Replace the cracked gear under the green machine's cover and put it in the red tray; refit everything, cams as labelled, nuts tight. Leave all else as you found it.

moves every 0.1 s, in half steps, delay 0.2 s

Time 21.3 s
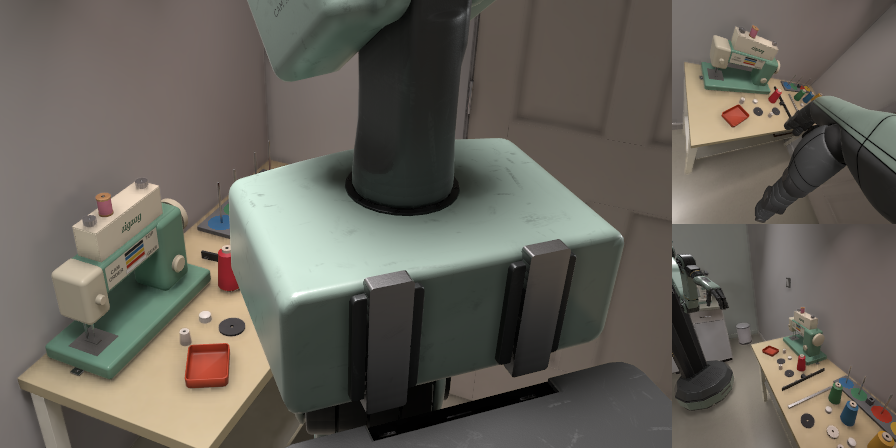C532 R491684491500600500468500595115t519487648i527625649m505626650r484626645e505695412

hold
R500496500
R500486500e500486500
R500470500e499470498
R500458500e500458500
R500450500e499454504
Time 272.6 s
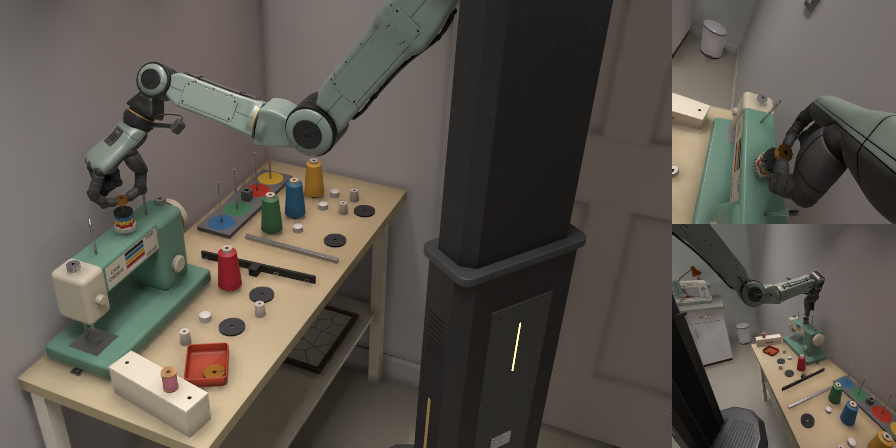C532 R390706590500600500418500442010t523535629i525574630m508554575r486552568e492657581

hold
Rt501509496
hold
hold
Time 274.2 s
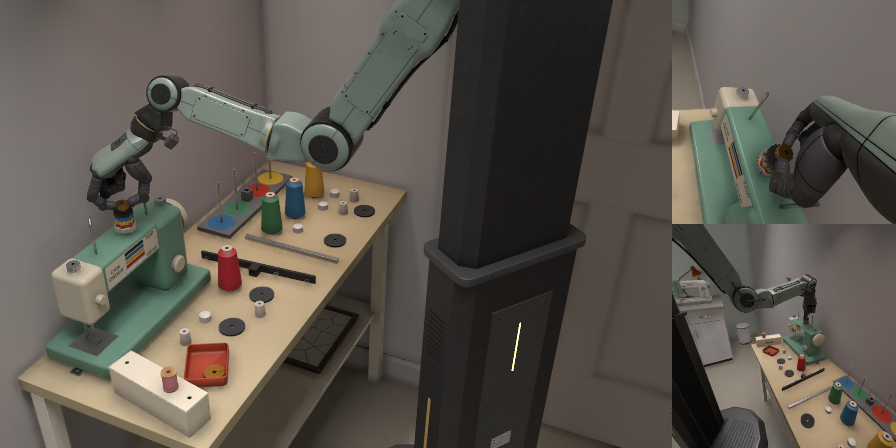C532 R390709591500600500403500478009t522536629i525574630m508554575r486552568e499662576

R504500499500560500500
R504500499502560501500
R503500497502554501500t502506497i501492496
R503500497502534499500t500502499i500497499
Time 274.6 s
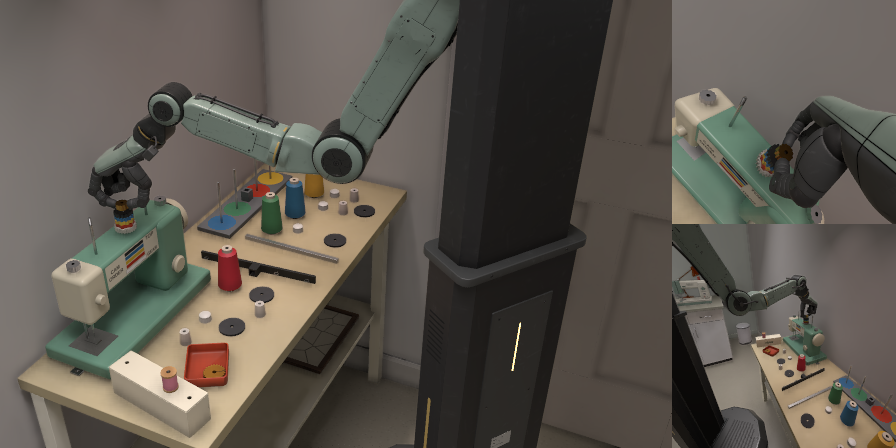C532 R391709591500600499403500523009t522536629i525574630m508554575r486552568e504666570

R501500498501514498500t500499500i501500500
Ri501500500
Rt500499500i500500499
Rt500499500i499500500
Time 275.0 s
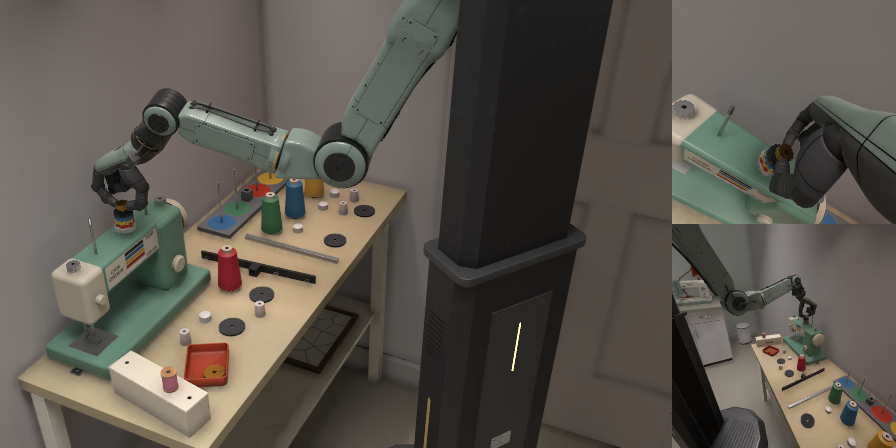C532 R391709591500600500410500543011t522535629i525576631m508554575r486552568e504666567

Rt500496500i499502499
Rt501493500i499507499m500499504r500498503
R500500500513498494500t501495500m500499507r500497507
R499500498530498487500t500499500i499505500m500500507r500497508
R505500490526498488500t500502500i499501501m500500507r500498508
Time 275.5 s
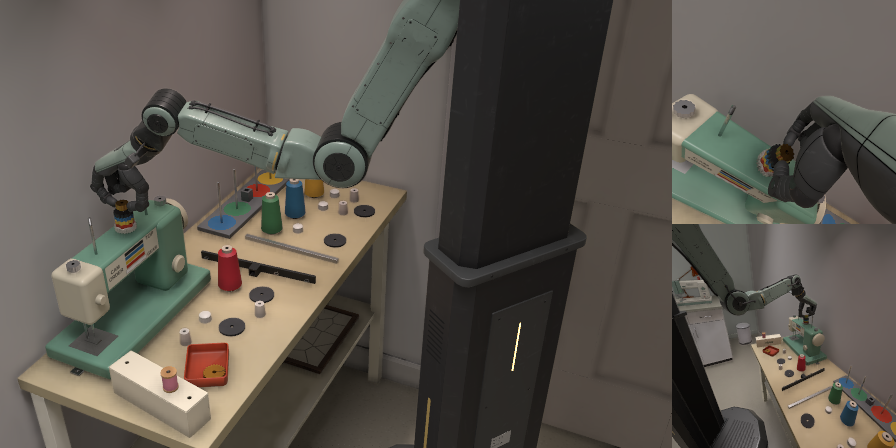C532 R391709590501600500410500543016t522531629i524579630m508554576r486552568e504666567

R514500485513500494500i500499501m500500507
R517498495i500499500m500499506r500500503
R516500510r500500502
R519502515i500496499
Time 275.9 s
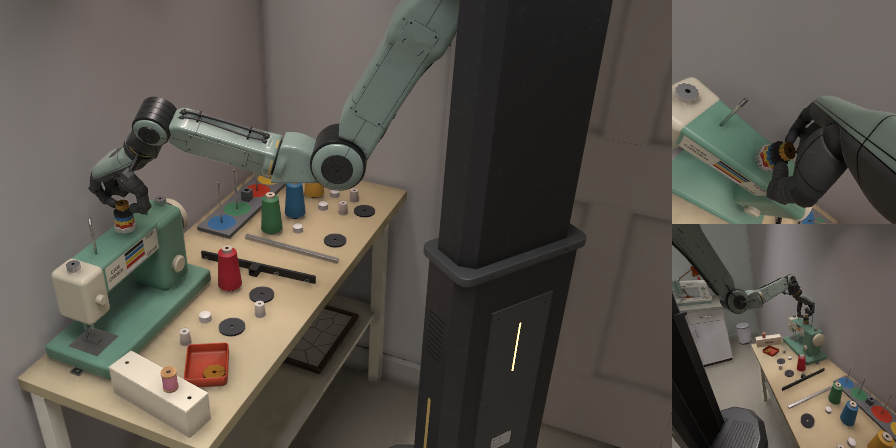C532 R393709589508598516409500542019t522530629i523584631m508553586r486548578e503666563

R522500512i500495499m500500501
R514500512i501494499
R500500515i501493498
R480500518
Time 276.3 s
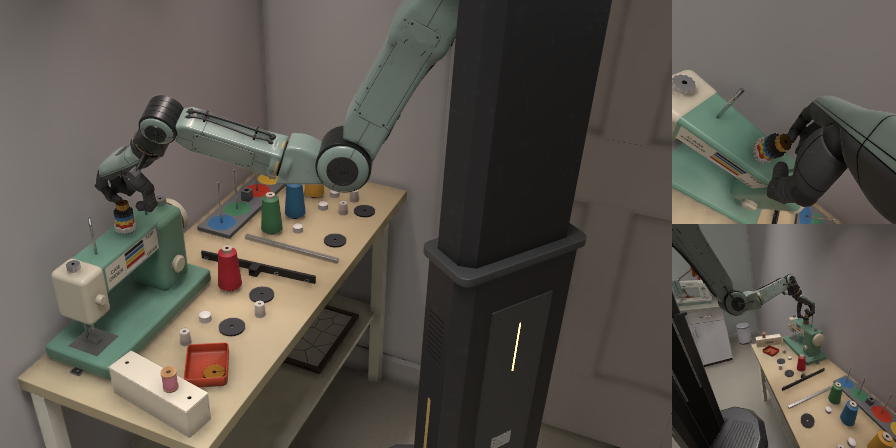C532 R396709592508598516409500542020t522530629i522586631m508552589r486548580e505667564

R464500519i500497499
R463500509i500501500
R472500498i500502501
R488500487
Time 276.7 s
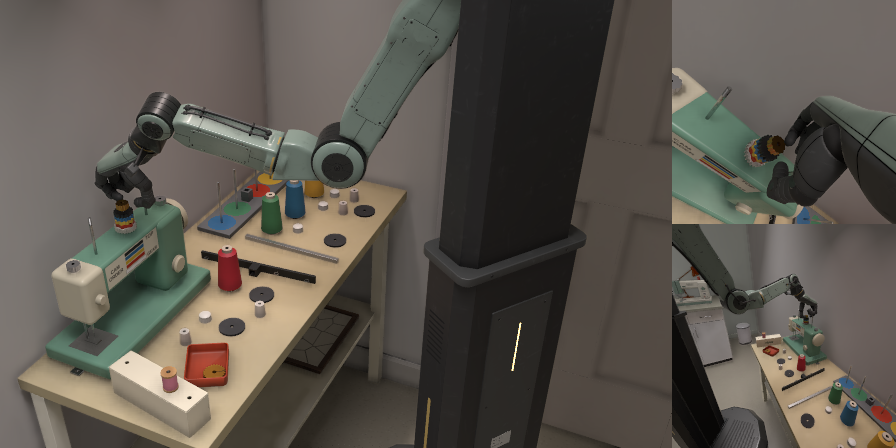C532 R392709596508598516409500542016t522530629i523579630m508552590r486548580e501665566

R496498478
R493500475i500501500
R484500475t504502499
R477498480t505502498
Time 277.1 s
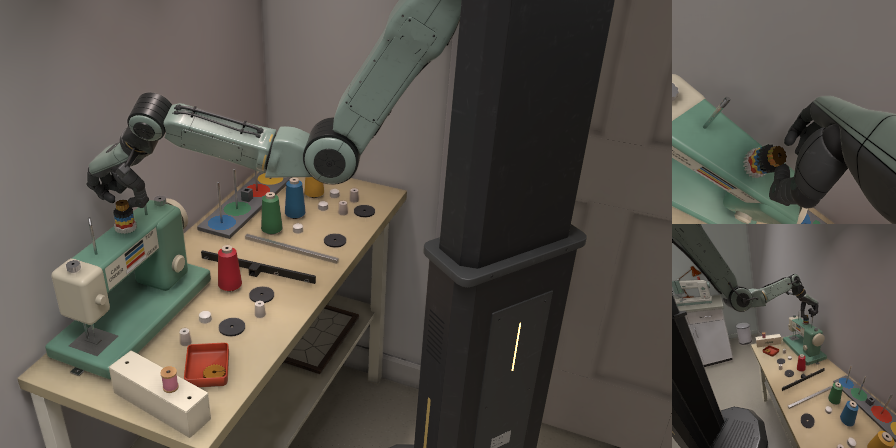C532 R390709594508598516409500542018t519529630i523581631m508552590r486548580e499664565

R472498483t505504497
R481500487t503505497
R500500487
R523498485t500503499
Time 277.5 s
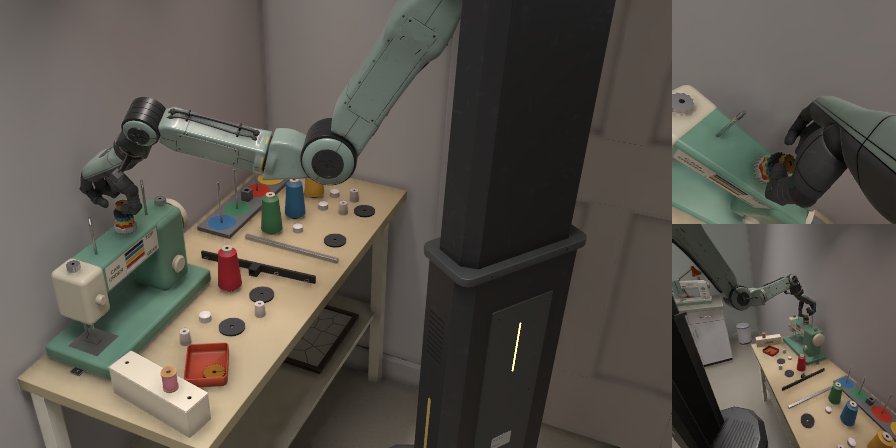C532 R387709589507598516409500542019t524529629i523582630m508552590r486548580e497663564

R539498484t498499501
R539500490
R525500501t498498501
R512502513
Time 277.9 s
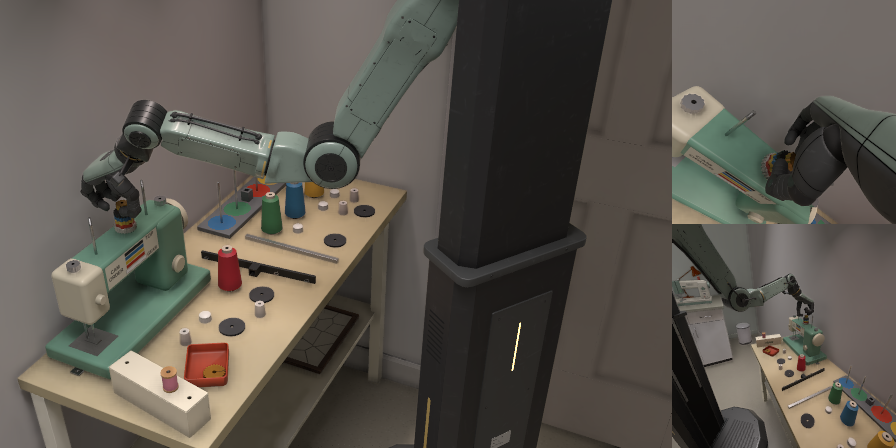C532 R390709586508598516409500542015t525533628i523582630m508552590r486548580e500665562

R507504523i499497499
R511502528i499496499
R518502526
R520502519i500495499
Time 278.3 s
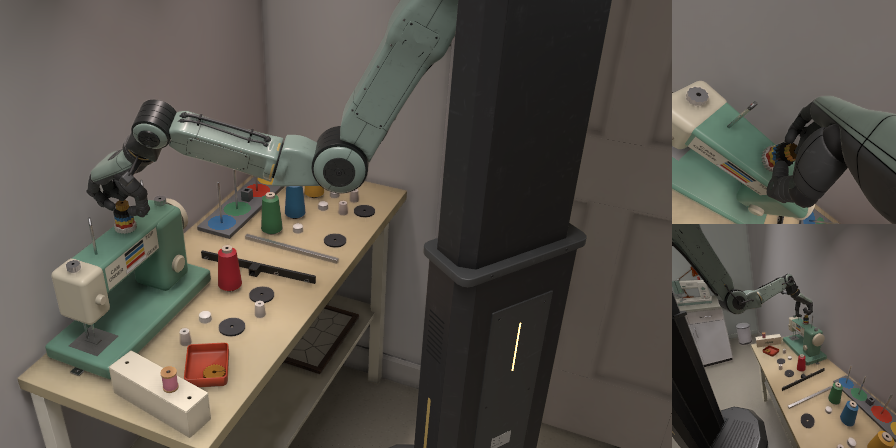C532 R392709587507598516409500542019t523531629i523585631m508552590r486548580e503666563

R522502512i500494499
R514502511i500493498
R500502515
R480500516i500494498
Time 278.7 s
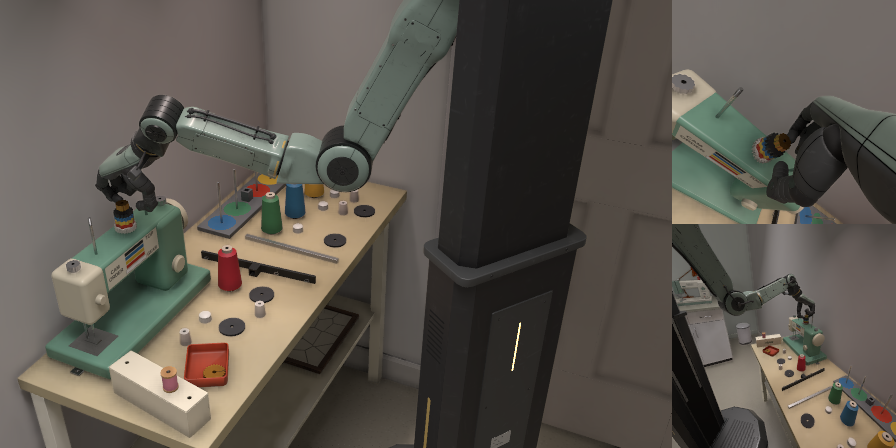C532 R396709592508598516409500542019t523531629i522585631m508552590r486548580e505667564

R463498517i500497499
R464500511i500502501
R472500498i499504501
R488498487
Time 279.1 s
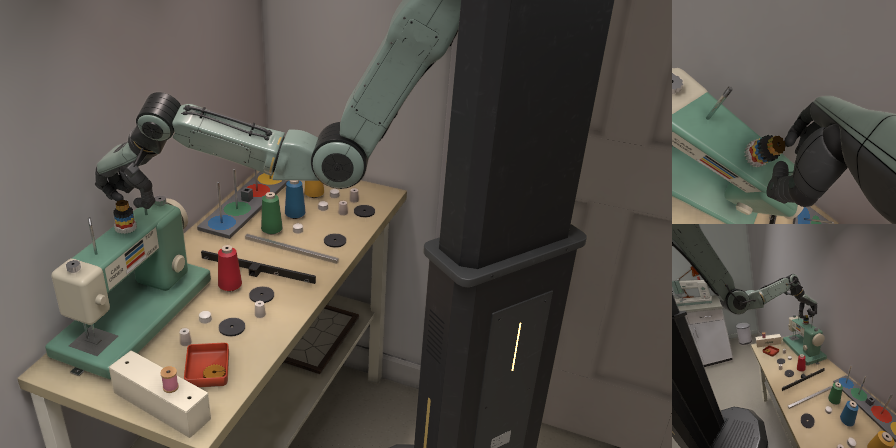C532 R392709595508598516409500542015t523531629i523578629m508552590r486548580e501665565

R494496479
R491500476
R484500475t504501499
R479498477t505502498
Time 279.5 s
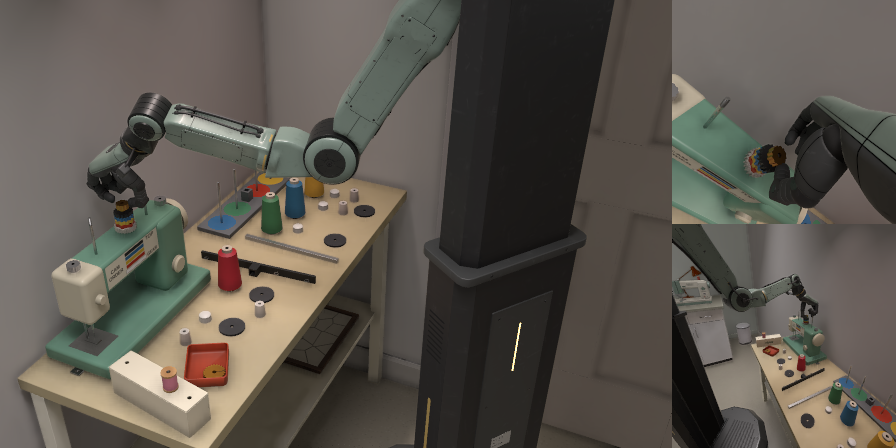C532 R390709594508598516409500542019t519530629i523582630m508552590r486548580e499664565

R472498483t505503498
R480500487t503504497
R500500487t500504498
R523498485
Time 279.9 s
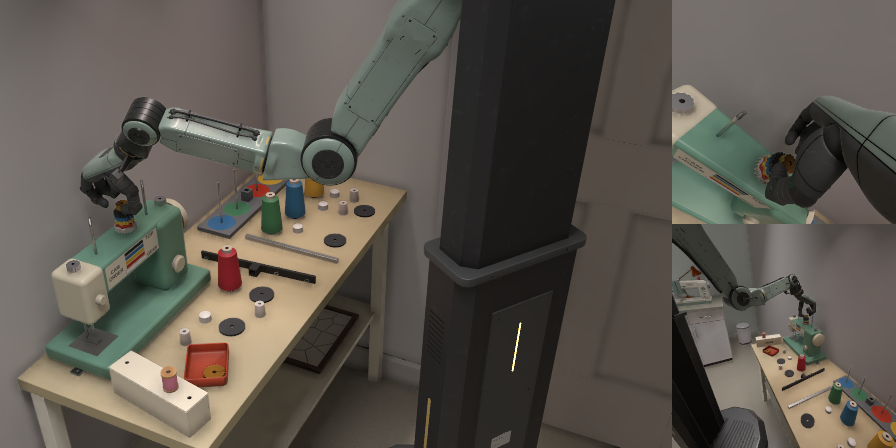C532 R387709589507598516409500542020t524528629i523582630m508552590r486548580e497663564

R539498482t498500501
R539500490t498499501
R528500502
R512502513i500499500
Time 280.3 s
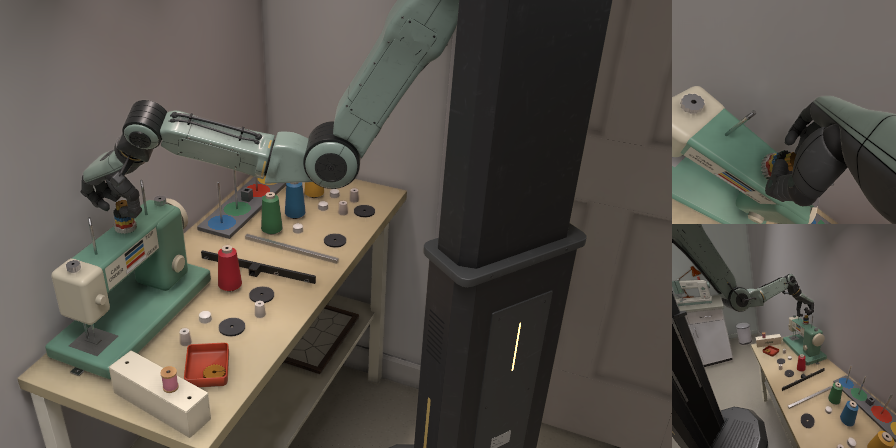C532 R390709586507598516409500542016t524532628i523582630m508552590r486548580e500665562

R507504525
R511502528i500496499
R518502526
R520502519i500495499
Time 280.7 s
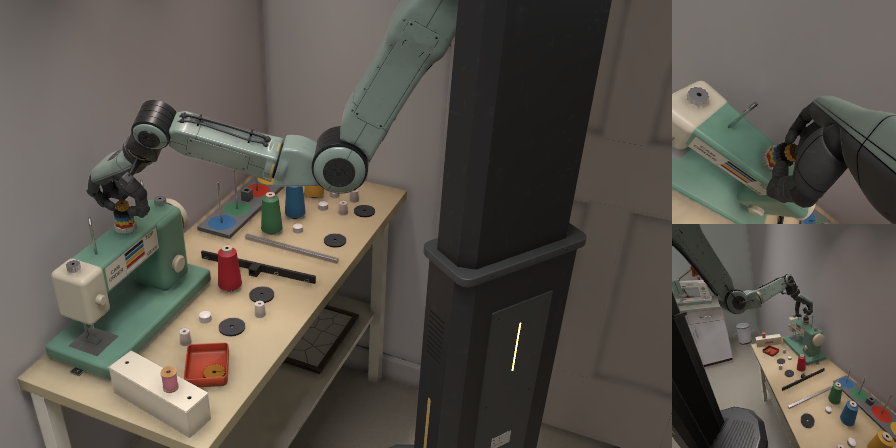C532 R392709587507598516409500542019t523531628i523585631m508552590r486548580e503666563

R522502512i500493499
R514502511
R500502515i501493498
R480500516
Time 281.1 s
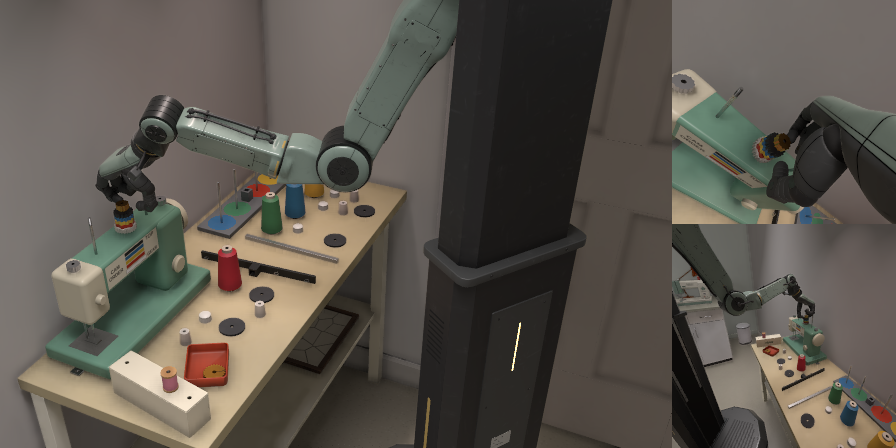C532 R396709592508598516409500542019t523531628i522585631m508552590r486548580e505667564

R463498517
R463500509i500502500
R472500498i499503501
R486498488
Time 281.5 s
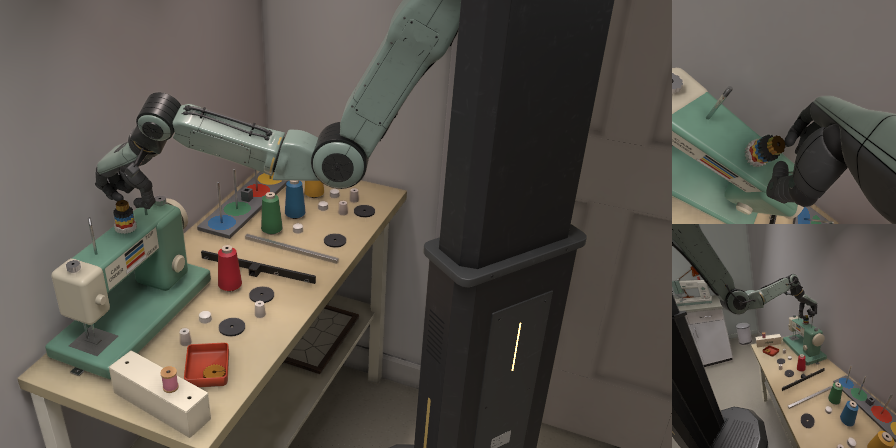C532 R392709595508598516409500542016t523531628i523579629m508552590r486548580e501665565

R494496481
R491500476i500501500
R484500475t504502499
R479498477
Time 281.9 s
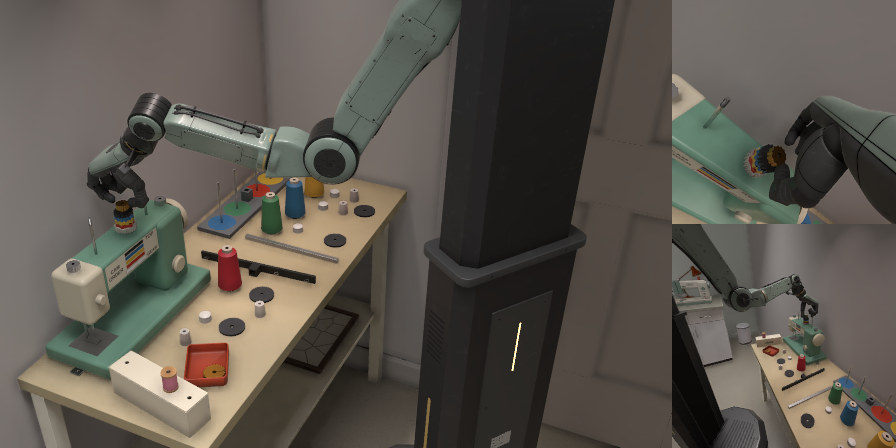C532 R390709594508598516409500542018t519530630i523581630m508552590r486548580e499664565

R472498483t505503498
R480500487t503504497
R498500488t501504497
R523498485t500503498
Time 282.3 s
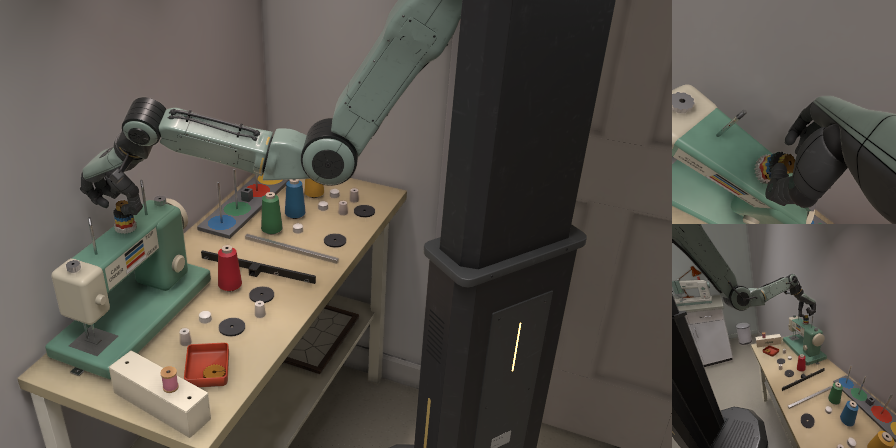C532 R387709589507598516409500542020t524528630i523582630m508552590r486548580e497663564

R539498482t498500500
R533500486t498499501
Rt498498502
hold
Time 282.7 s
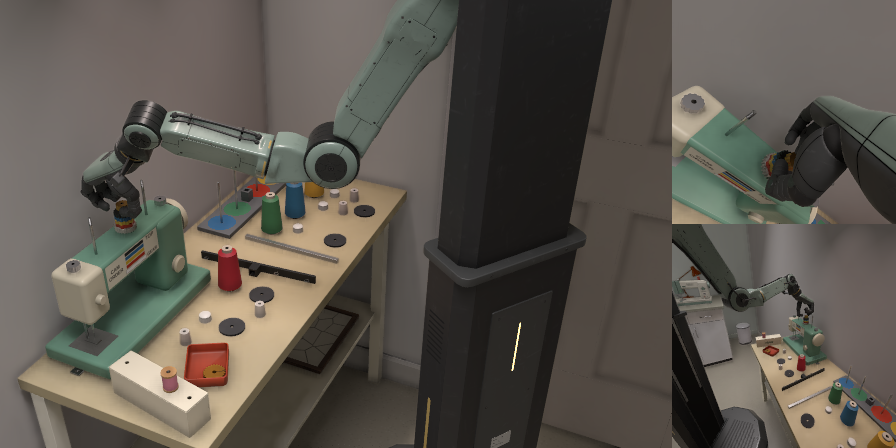C532 R390709586508598516409500542016t524532627i523582630m508552590r486548580e500665562

hold
hold
hold
R501498498
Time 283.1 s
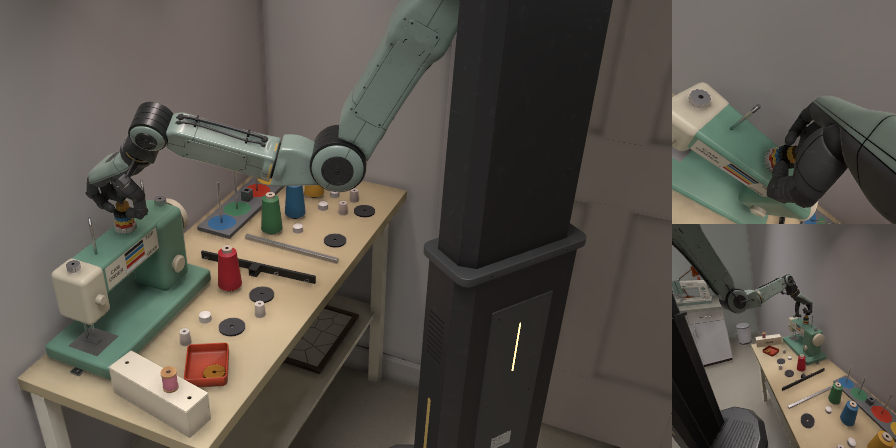C532 R392710586508598516409500542018t523531629i523582630m508552590r486548580e502665562

R501498498
hold
hold
R509500503
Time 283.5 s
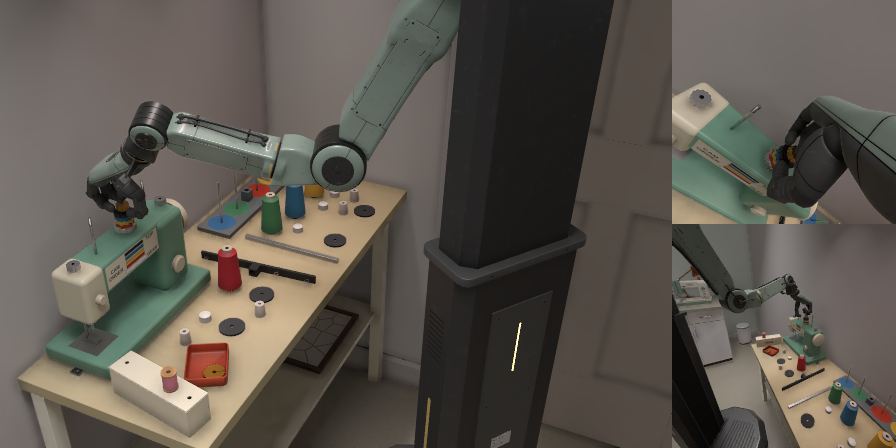C532 R392709585508598516409500542018t522531629i523582630m508552590r486548580e502665562

R517498509
R511500517
R508500527
R514500531500502500500i499497500
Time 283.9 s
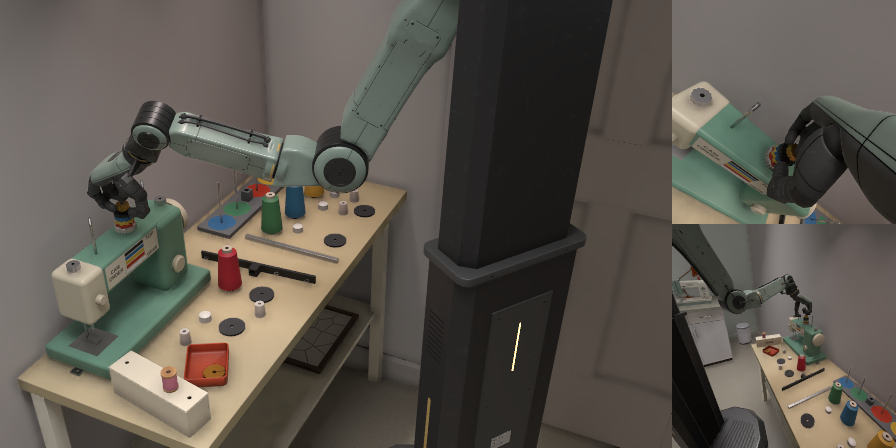C532 R393709585507598516409500542019t522531629i523584631m508552590r486548580e503666562

R519502528i499495499
R522502518
R522502512i500493499
R509502510i501493498
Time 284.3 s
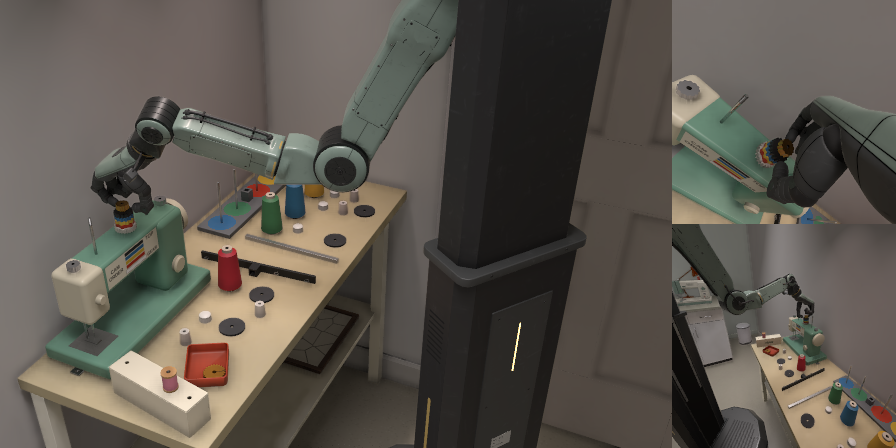C532 R394709591507598516409500542020t522530629i522586631m508552590r486548580e504666564

R494500514i501493498
R476500518
R463500517i500499499
R466500506i500503501
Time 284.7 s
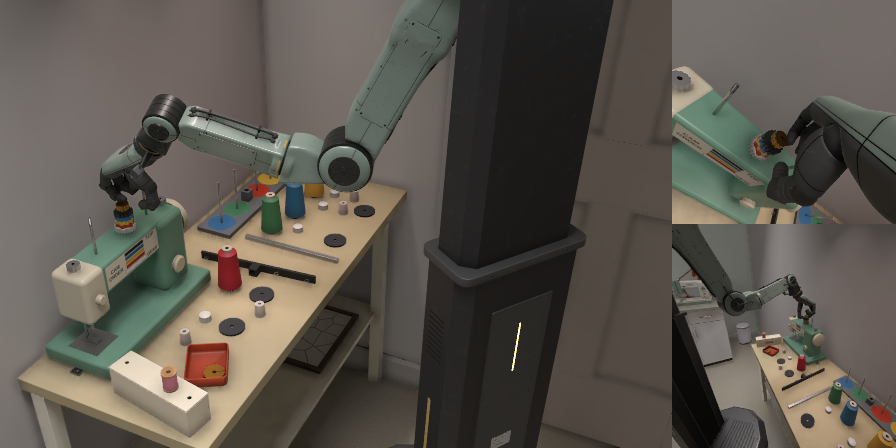C532 R396709594507598516409500542017t522530629i523580630m508552590r486548580e505667565

R477500494
R491500484
R496498478
R491500476t504502499
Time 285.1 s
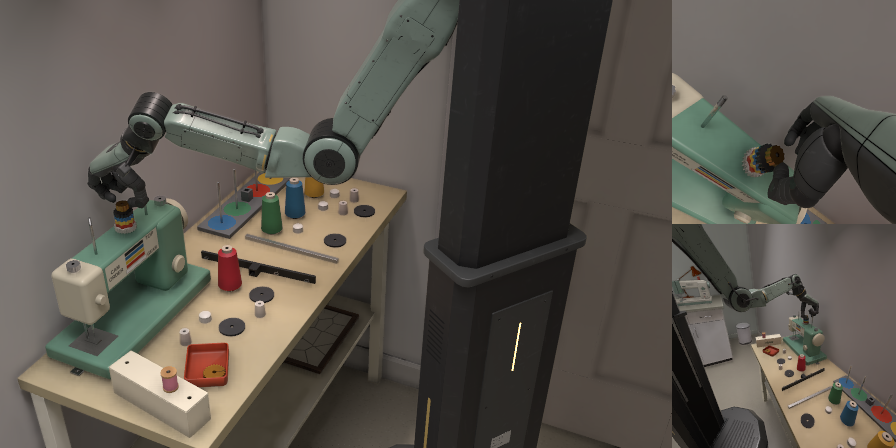C532 R390710595508598516409501542018t520529629i523581630m508552590r486548580e499664566

R483500478
R478500482t505503498
R475498485
R486498488
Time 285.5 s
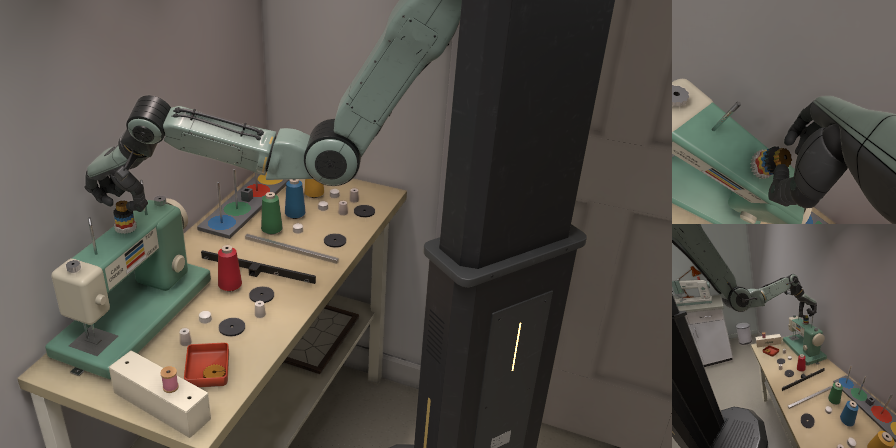C532 R389709591508598516409500542020t521528630i523581631m508552590r486548580e499664564

R507500488t500504498
R528500483t499502499
R541498484t498499500
R536498494t498498501
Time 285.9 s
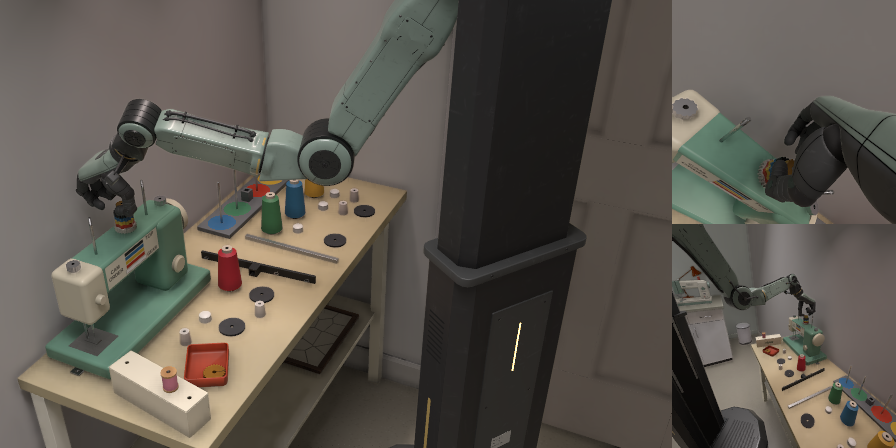C532 R387709588507598516409500542016t524532628i523581631m508552590r486548580e497663563

R523502506
R511504517i499499499
R508504527i499497499
R513504530
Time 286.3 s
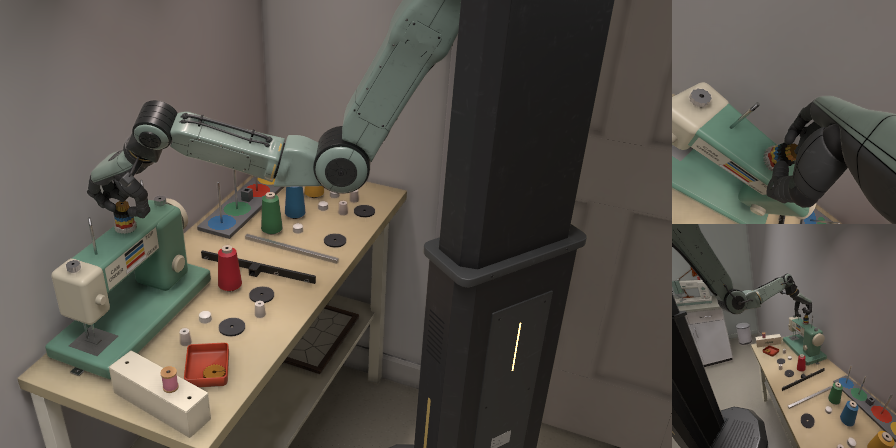C532 R393709585506598516409499542018t523531628i524584631m508552590r486548580e503666562

R520502525i499495499
R522502516
R520502511i500493498
R509502510
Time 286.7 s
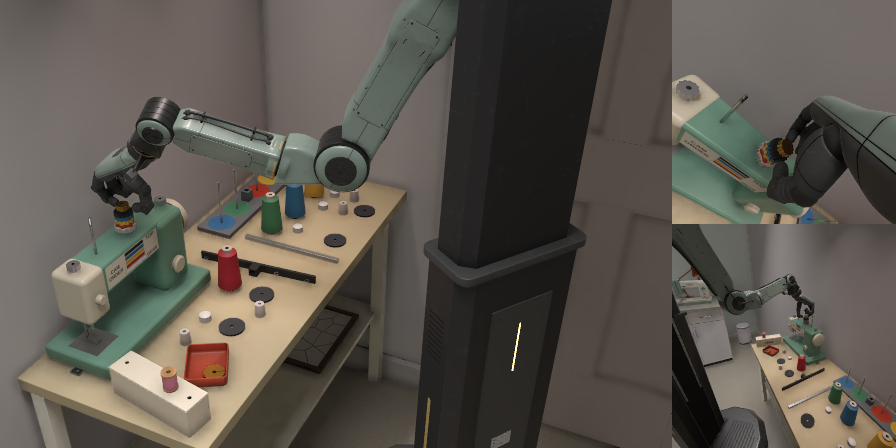C532 R394709591507598516409500542020t522530629i522586631m508552590r486548580e504667564

R494500514i501493498
R476500518i500494498
R463500517i500498499
R466500506i500502501
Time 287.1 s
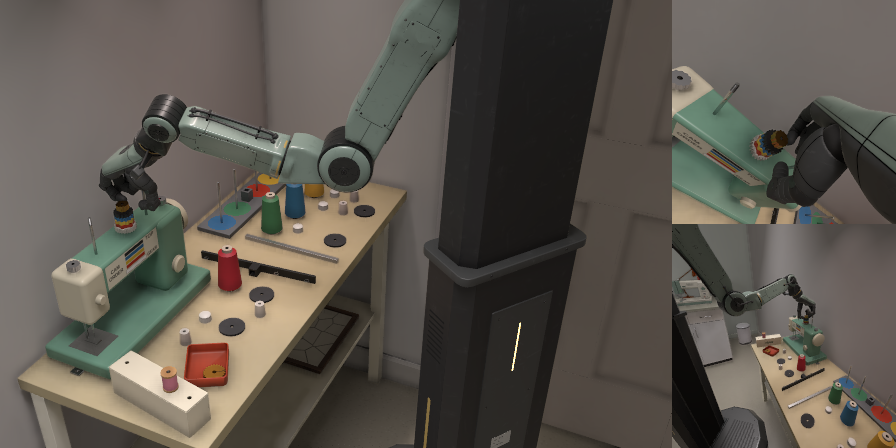C532 R396709594507598516409500543017t522530629i523581630m508552590r486548580e505667565

R475500495i499504501
R490498486
R496498478
R491500476t504502499
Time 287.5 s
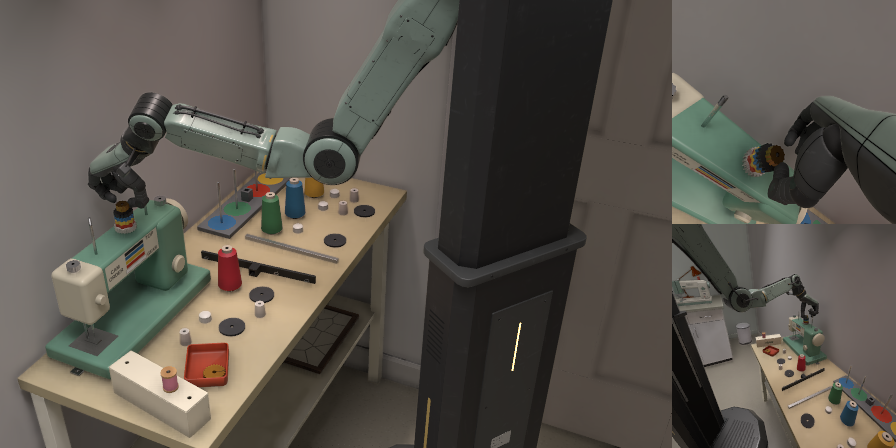C532 R390710595508598516409501542018t520530629i523580630m508552590r486548580e499664566

R482500476
R477498480
R475498487t504504498
R488500487
